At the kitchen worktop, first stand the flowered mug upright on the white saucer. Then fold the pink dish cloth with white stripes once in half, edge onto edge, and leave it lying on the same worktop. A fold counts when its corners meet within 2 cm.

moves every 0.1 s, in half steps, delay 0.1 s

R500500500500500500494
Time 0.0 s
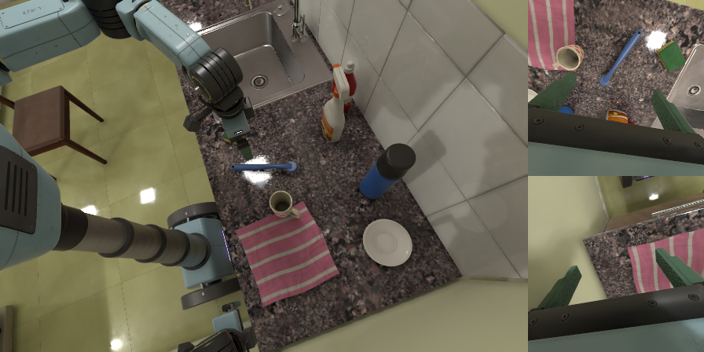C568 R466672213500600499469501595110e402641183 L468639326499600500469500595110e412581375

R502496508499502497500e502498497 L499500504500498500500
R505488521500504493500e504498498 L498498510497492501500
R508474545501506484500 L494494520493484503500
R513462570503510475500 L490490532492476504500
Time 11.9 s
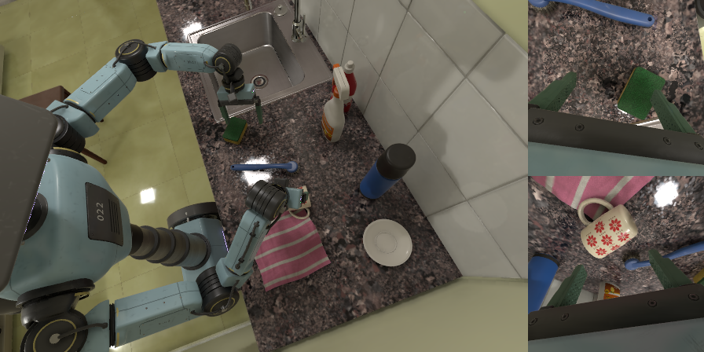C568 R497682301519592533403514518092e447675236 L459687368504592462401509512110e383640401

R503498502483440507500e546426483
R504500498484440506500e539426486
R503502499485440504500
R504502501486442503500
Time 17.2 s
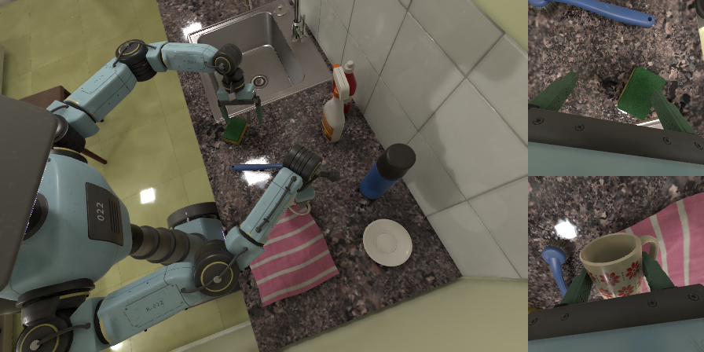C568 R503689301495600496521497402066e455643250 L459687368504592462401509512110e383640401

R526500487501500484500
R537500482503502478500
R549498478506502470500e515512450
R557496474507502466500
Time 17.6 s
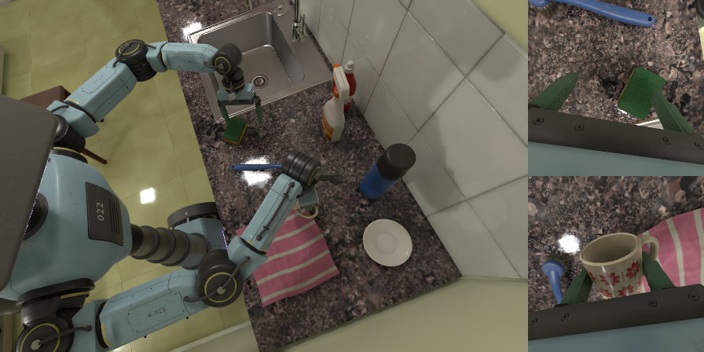C568 R510689298509600497519496402066e457645245 L459687368504592462401509512110e383640401

R559496471507502466500
R558496472507502466500
R560496473506502463500
R560496473506502463500
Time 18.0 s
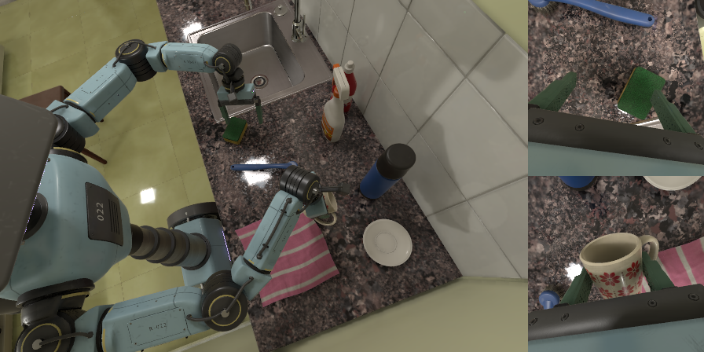C568 R522688292535594502517495402066e459648234 L459687368504592462401509512110e383640401

R558496472508502464500
R557494474508500464500
R557496474506502463500
R555496473506502463500
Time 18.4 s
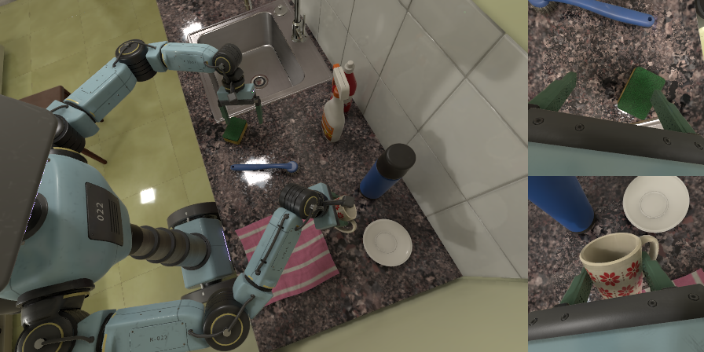C568 R535688286559581506515496401066e460652224 L459687368504592462401509512110e383640401

R555496473506502463500
R554496472508502464500
R553496473508502464500
R553496473505502465500
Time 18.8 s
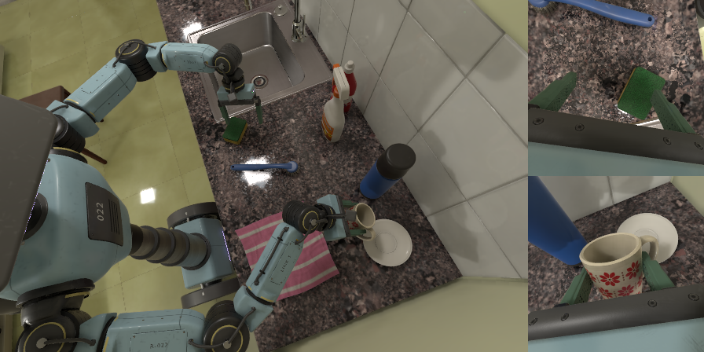C568 R546687281577564508512497401066e459656218 L459687368504592462401509512110e383640401

R553496473506502463500
R550496474506502463500
R548496473506502463500
R547496474506502463500
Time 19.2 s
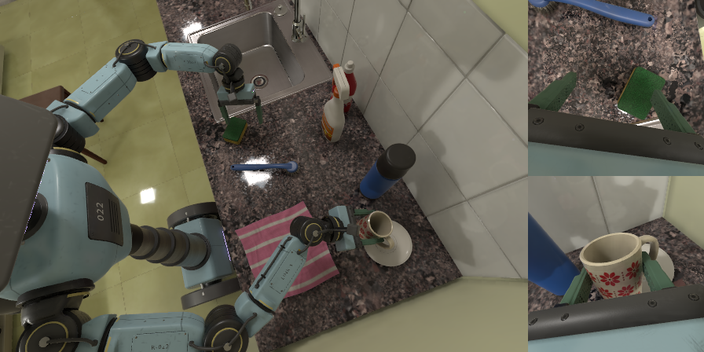C568 R558686274592538509510498401066e457660215 L459687368504592462401509512110e383640401

R544498475506502467500
R539504479505502472500
R531514483504502481500
R524526487502500490500
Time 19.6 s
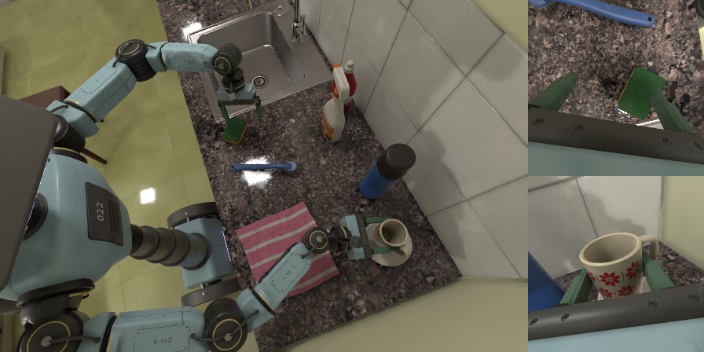C568 R567687269598516509509499400066e456664218 L459687368504592462401509512110e383640401

R517526490502500494500
R510522492
R505512496
R500504500
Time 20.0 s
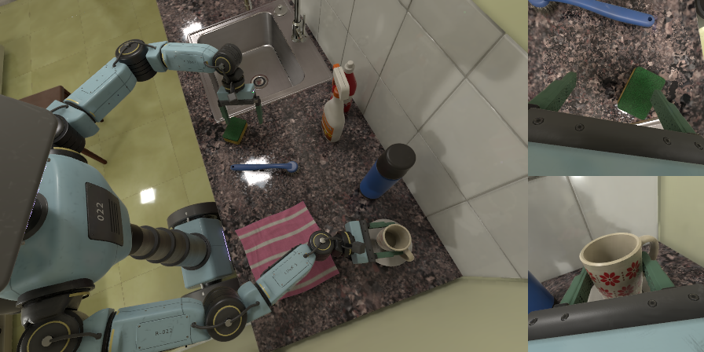C568 R570693267599512509509500400066e455665225 L459687368504592462401509512110e383640401

hold
hold
hold
R501504498
R499508497
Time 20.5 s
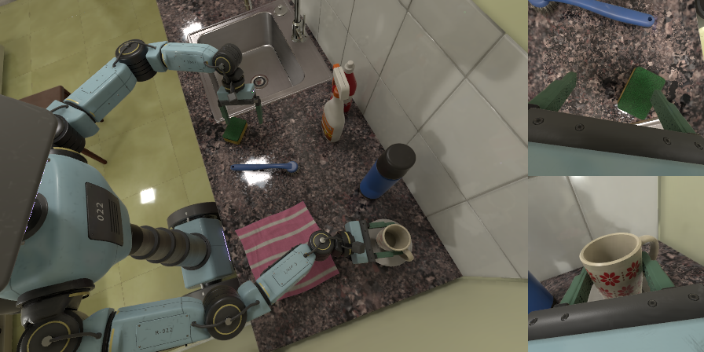C568 R570693267599512509509500400066e455665225 L459687368504592462401509512110e383640401

R498510499
R500510500
R500508500
R499506502
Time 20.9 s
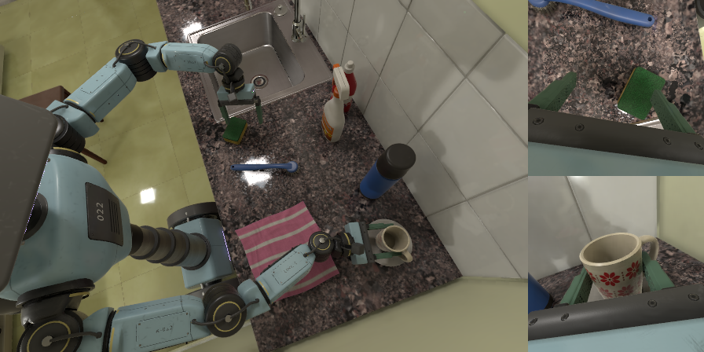C568 R570695267599512509509500400066e454666227 L459687368504592462401509512110e383640401

R500506500
R500500500
hold
hold
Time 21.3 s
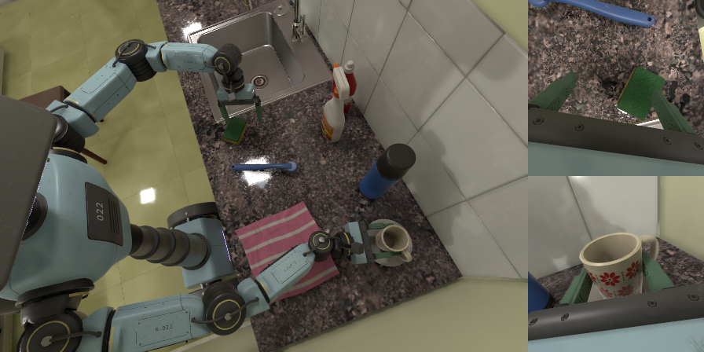C568 R570695267599512509509500400066e454666228 L459687368504592462401509512110e383640401

hold
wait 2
R500500500500500500524
hold
hold
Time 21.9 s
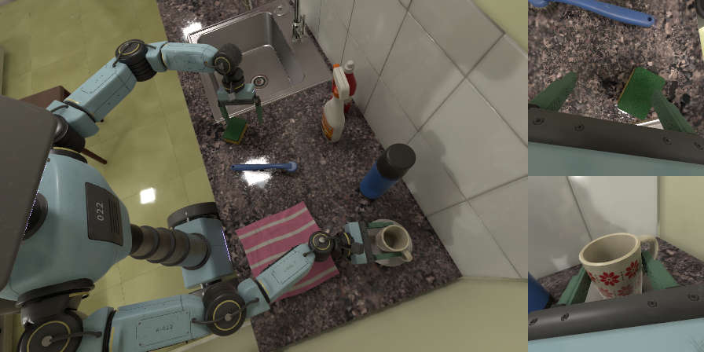C568 R570695267599512509509500400072e454666227 L459687368504592462401509512110e383640401

hold
R500498500
R491490499
R482480497
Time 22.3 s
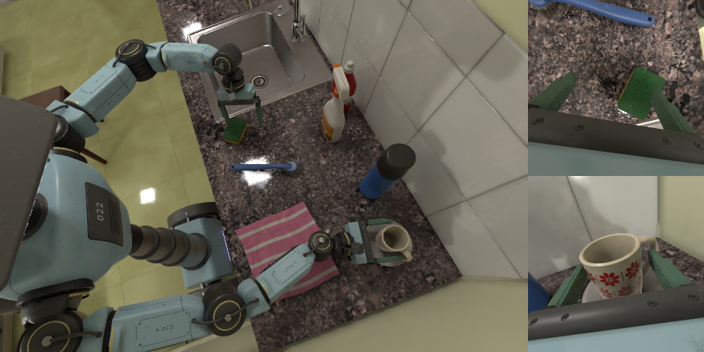C568 R570695267599512509509500400090e454666227 L459687368504592462401509512110e383640401

R463464497500502500500
R448450498502504501500
R437458510504514501500
R432474524507526500460
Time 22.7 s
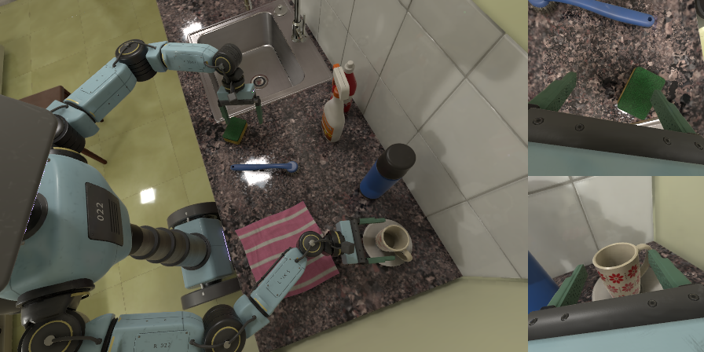C568 R561687267599512506506501400090e454668214 L459687368504592462401509512110e383640401

R432490535510532500460
R433496536511534498460
R435500530510536500465
R435500523510536502500 L499500497500500500460
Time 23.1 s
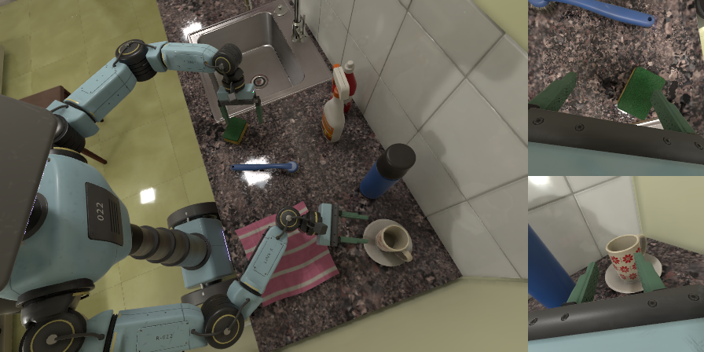C568 R547685274598512484483508402046e451672220 L459687367504592462401509512110e383640401

R434500508513534506500 L499502487500498500460
R434502493514534507500 L499504470499496502460
R433504473514532512500 L498506440497492501460
R435504460514530515500 L498508416494486501460
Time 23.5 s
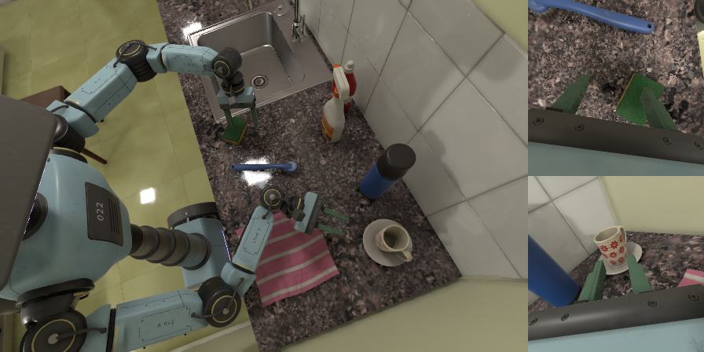C568 R533685274590519462459515410032e448675230 L459688363504592462401509510070e383641401

R436506441515530517500 L496510400494484501469
R439504431516528519500 L496510393494484501500
R438506425515526520500 L496510390493484503500
R439506426515526520500e481526467 L495510392495484504500
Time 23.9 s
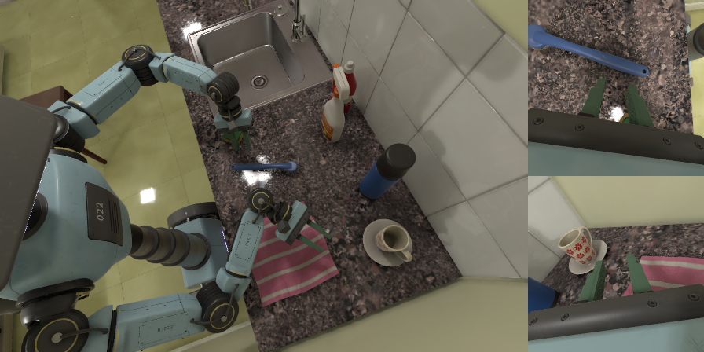C568 R519686262577536448439518423032e446680226 L458690341508591459400508498031e386643399

R440506432516524519500e451554500 L495510395495484504500
R444506434516524519500e423574534 L496510400494486501500
R441512435515524520500e413568552 L497510403494486501500
R436514434516522523500e415554560 L496510397494484501500
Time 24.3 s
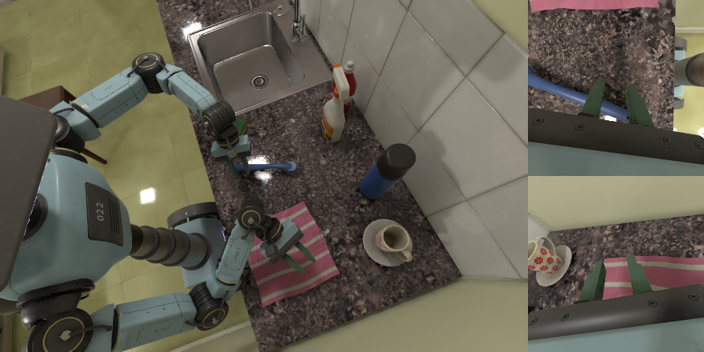C568 R506687248561553441424517437032e436690225 L456692319511590457401506487031e393646394

R434518434517520524500e421538562 L496512393493482503500
R433524439518520523500e428526562 L495512392493484503500
R433528446520518524500e433514561 L496510390493484503500
R432530450519514525500e442506559 L496510393494484501500
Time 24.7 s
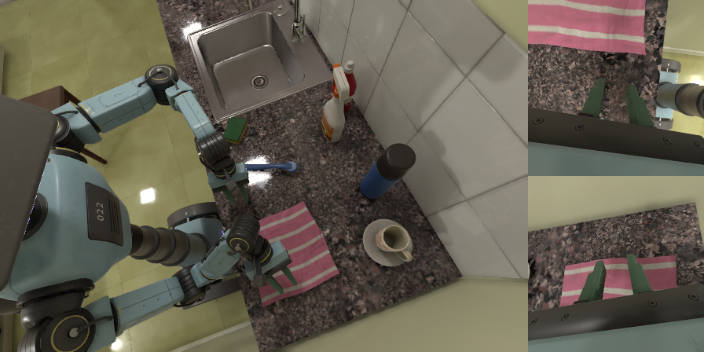C568 R493690236544568442415512449032e419699238 L455694299514588455403503476031e403650384

R434532454519512525500e451498556 L496514397496484502500
R438534459520512524500e459494549 L496518407496486502500
R451538469516510519500e467496533 L497526430496488502500
R470544479509506511500e472504512 L497540462
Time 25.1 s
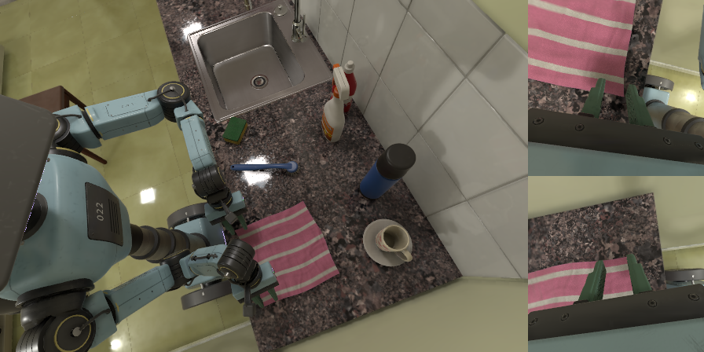C568 R479697227525583451409503459032e408699250 L454697277518587454406501465031e412653370

R485544490 L499544487498498499500
R495538497501502503500 L501538496
R500524500 L500526500
hold
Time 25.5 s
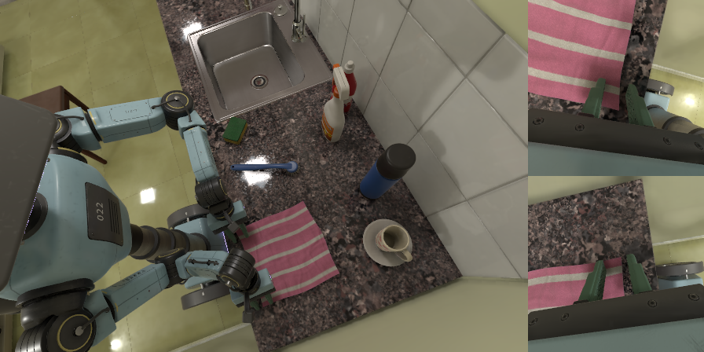C568 R474706224519587454408500462032e402701251 L454706272519587454407500462031e412659365

hold
hold
R499500502 L499498502
R495498507 L494496508
R494494513 L490496510
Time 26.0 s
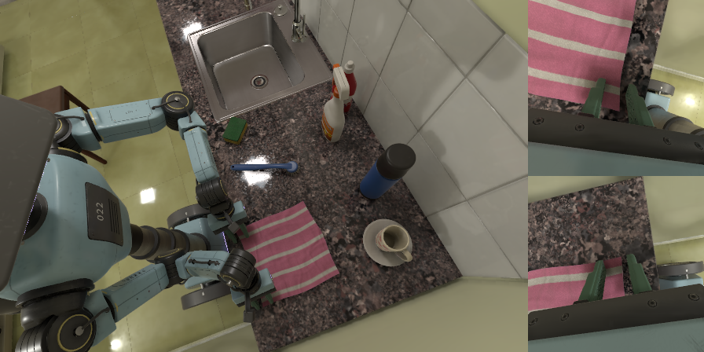C568 R474707224519587454408500462032e402701251 L454707272519587454407500462031e412659365

R494496513 L490502508
R495502507 L492508504
R498508499 L497510501
R501510496 L499506497
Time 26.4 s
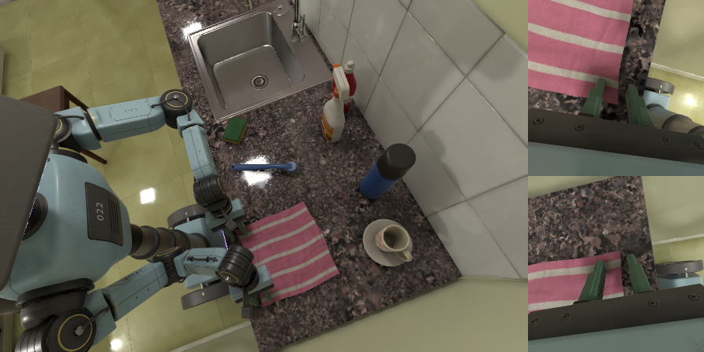C568 R473707226519587454408500462032e401701252 L452707273519587454407500462031e411660367

R502508494
R502506497 L503502499
R507504500 L508502503
R512504504500500500468 L512504504500500500468
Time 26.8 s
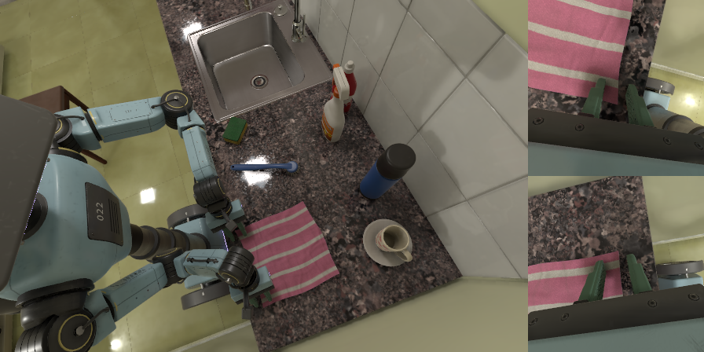C568 R473708225519587454408500462032e400701251 L452708273519587454407500462031e411660367

R517504504 L515504506
R515504506 L513504506
R508504503 L508504503
hold
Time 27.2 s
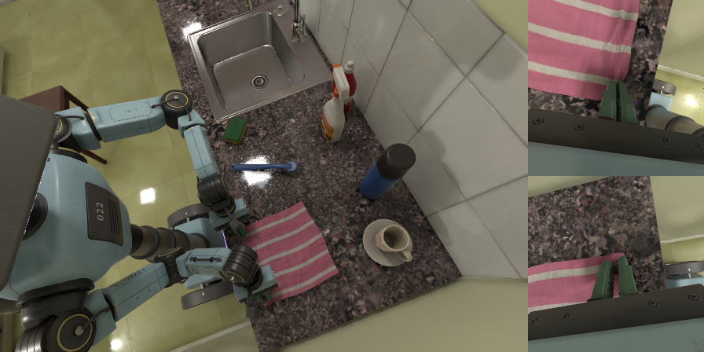C568 R476708226519587454408500462003e402700252 L455708274519586453407500462002e411660367

hold
R503504499500500500500 L502502501
R506494499501500496500 L504494501500498500500
R510484500501500488500 L510482502496500499500
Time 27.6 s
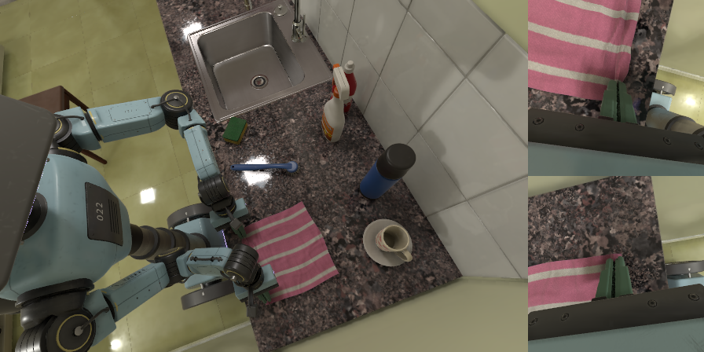C568 R476708226519586454407500462002e403700252 L455708274519586454407500462001e411660367

R516466501502500480500 L515466503492500497500
R518456503500500476500 L518458503492500494500
R517464500500502478500 L516464499492500494500
R514480497500502486500 L511478498
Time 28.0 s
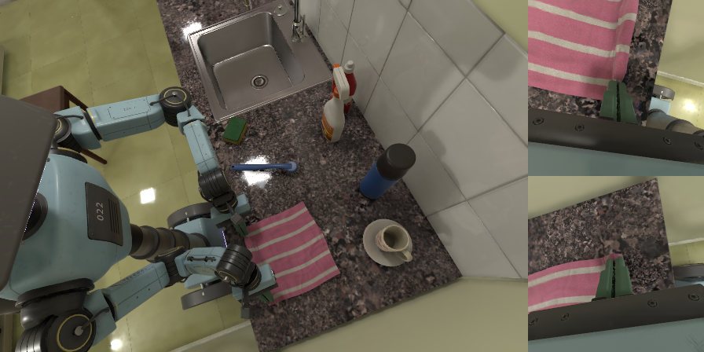C568 R479701227531583454408514462002e403700252 L459701274522583449408501462001e411658368

R508492498500500493500 L506490499
hold
hold
R502498501 L500498500498500499500
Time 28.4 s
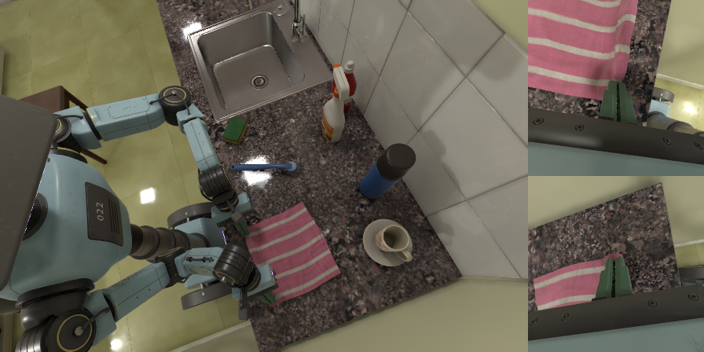C568 R481699226535582454409518463002e403700252 L460699274522582448408501462001e411657369

R510490502499498497500e514502487 L508488503498498499500
R520478506501498496500e529502476 L517476507498496499500
R540460513500496493500e545490488 L534458514495494497500
R559448524501494491500 L551446521493494495500
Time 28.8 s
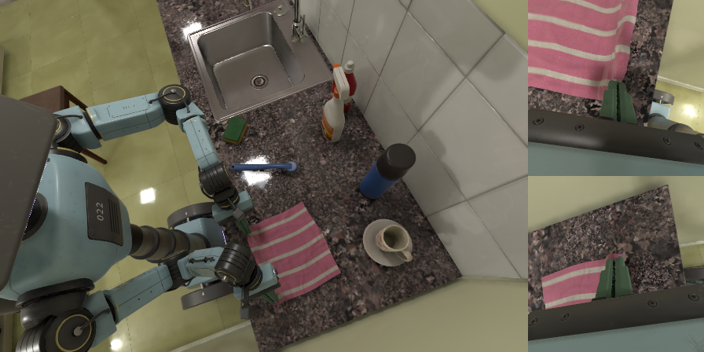C568 R484696227537581455410520462002e406700249 L462695275524581447408501460001e412656369

R572452533 L568450532495496497500
R580466536500498500500 L579466538496498495500
R585484539498498506500 L583486538
R585500539498498510500 L586500540498500496500
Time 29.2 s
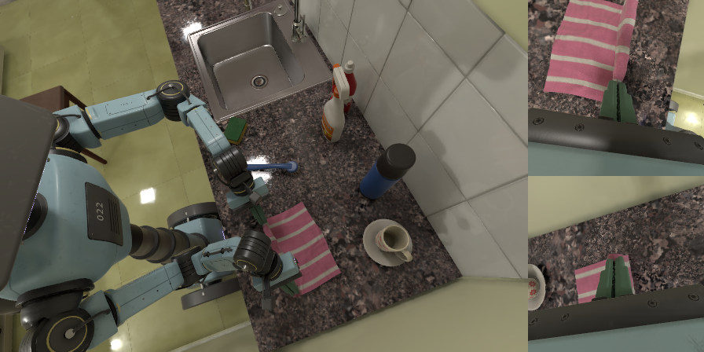C568 R500687234539581456411521460002e420693252 L477686282528578445409503458001e413651369

R580516539498498513500 L582516540501500496500
R573530536500498514500 L573530536
R560540529501498513500 L560540529501498496500
R549544524499498512500 L549544524
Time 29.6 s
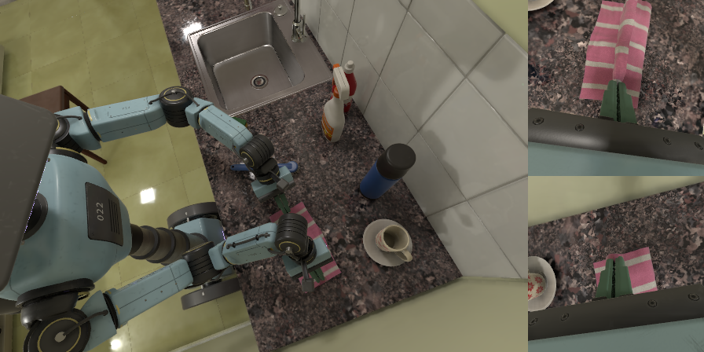C568 R516691242531584455409511459002e434681253 L494690289529578444409504458001e416651364

R536546518499498512500 L535546517499500497500
R525544513499498512500 L525544513
R518538510500500510500 L516536509501500498500
R513530506499500509500 L510528507
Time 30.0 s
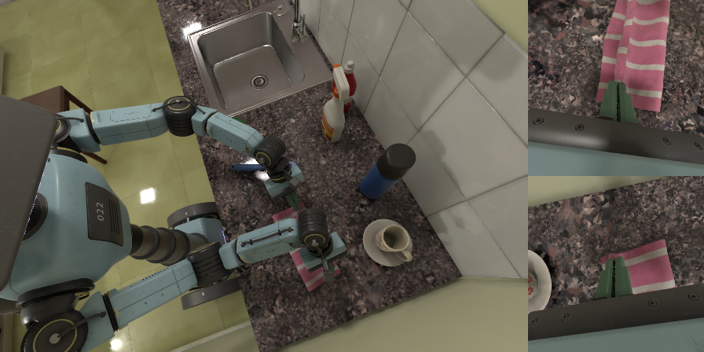C568 R523700245524586454409504458002e440674253 L501699292530577444409505458001e417655358

R508518503 L507518505499500497500
R502510501501500503530 L503510502499498497530
L500504500
hold
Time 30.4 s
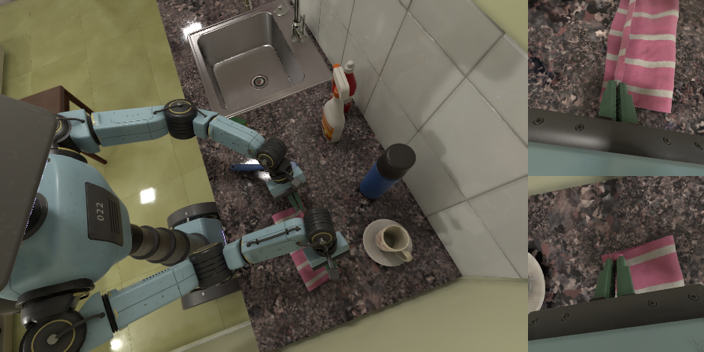C568 R525704246520587454409499459012e443671252 L502703293532576444410507458011e417657356

hold
L500500500
hold
R502500501 L502500501
R509498504 L509496504
R517490507 L517490507
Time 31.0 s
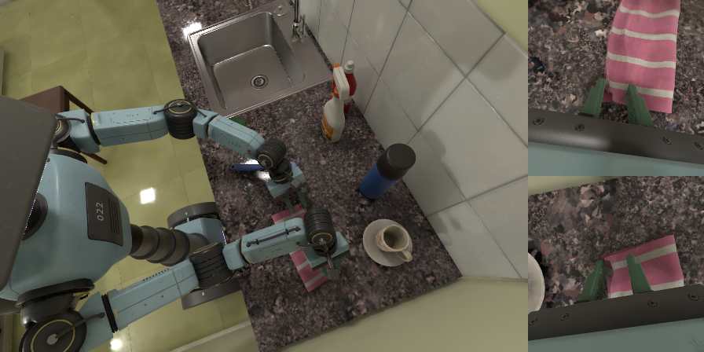C568 R525704246520587454409499459032e443670252 L502703293532576444410507458031e417657356

R522474510 L522474510
R520456509500498500540 L520456509501502503540
R508434503501498498540 L508434503501500503540
R495420497501500498540 L495418497499500502540
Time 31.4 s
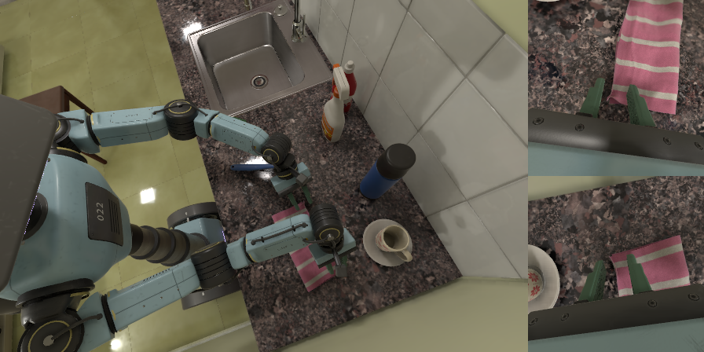C568 R529701248520587454409499459032e447663252 L506699295532576444410507458034e419653353

R486416495500500500540 L486416495499500502540
R485426494500500500540 L485426494499500502540
R489448495500500500528 L488448492499500502500
R493468495 L493468495499500502500
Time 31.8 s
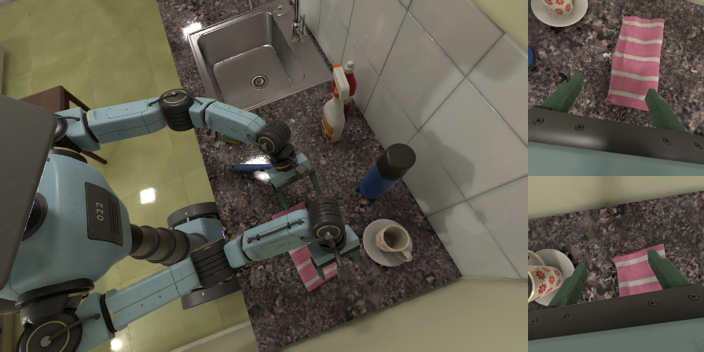C568 R527682247521587455409500458096e448660253 L504681294531577444409505458099e420645357

R497484498 L497486498
hold
R500500500
hold
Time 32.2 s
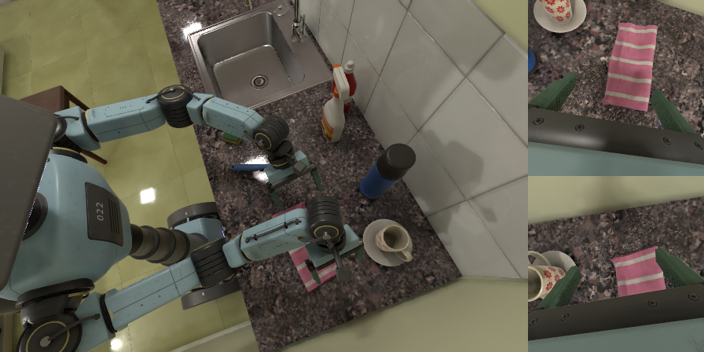C568 R526678247521587455409500458110e448659253 L504677294530577443409504458110e420643358

L500498500
L497486498496500499500
L492472497492500497500
L486452493488500496500
L481438489485500494500
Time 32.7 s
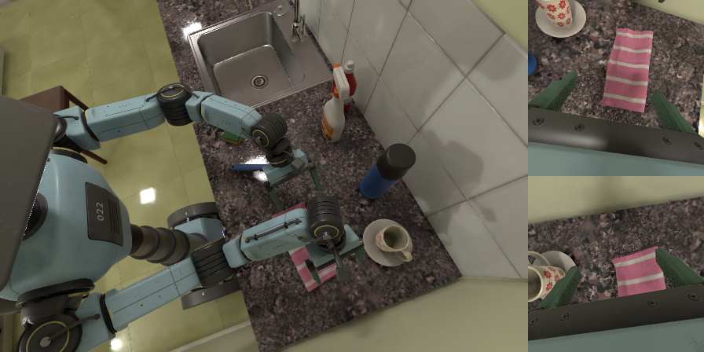C568 R526678247521587455409500458110e448659253 L503674293531575441409504458110e420643359

L482444490485500494500
L489464495490500498500
L495482497
L498494499498500499500
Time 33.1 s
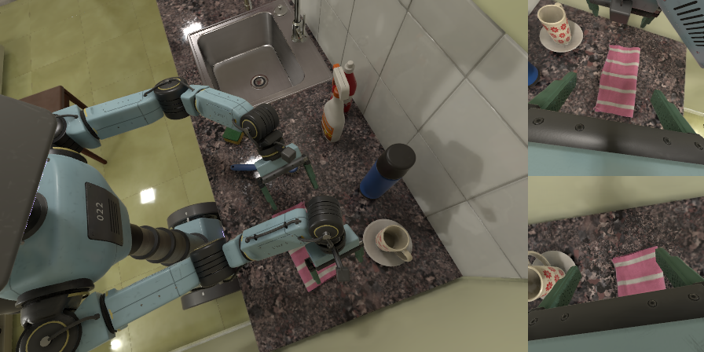C568 R526678247521587455409500458110e448659253 L499663291533568434410502457110e418642364

hold
hold
hold
hold
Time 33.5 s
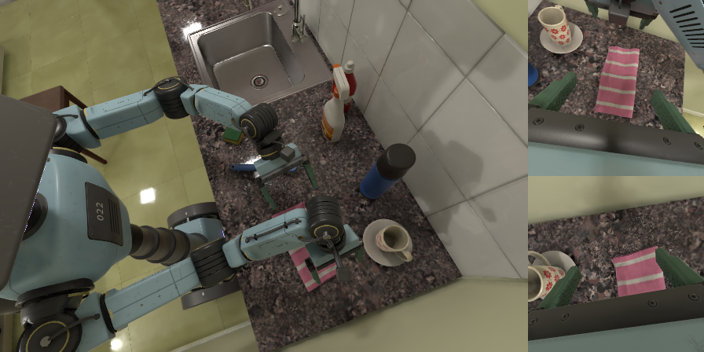C568 R526678247521587455409500458110e448659253 L499662291533567434410503457110e418642365

hold
hold
hold
hold
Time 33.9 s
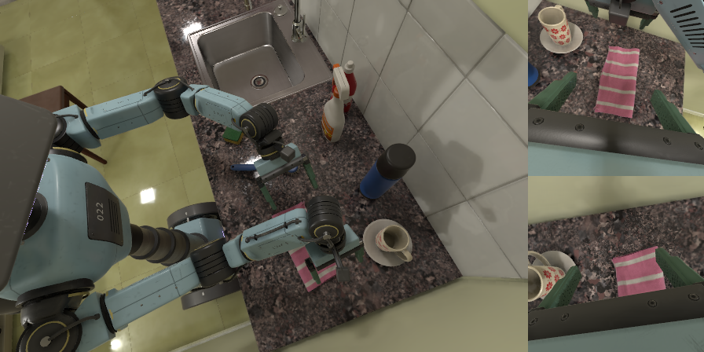C568 R526678247521587455409500458110e448659253 L499662291533567434410503457110e418642365

hold
hold
hold
hold
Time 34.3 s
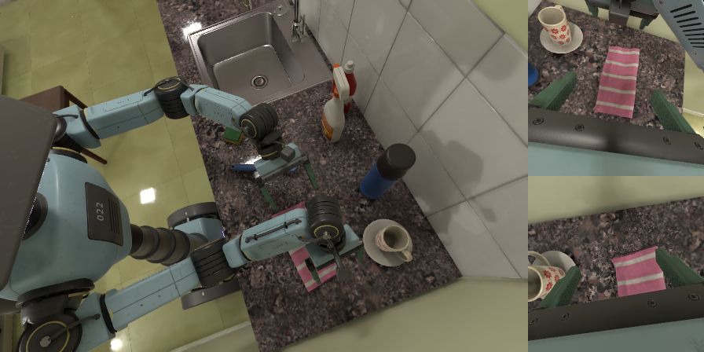C568 R526678247521587455409500458110e448659253 L499662291533567434410503457110e418642365

done
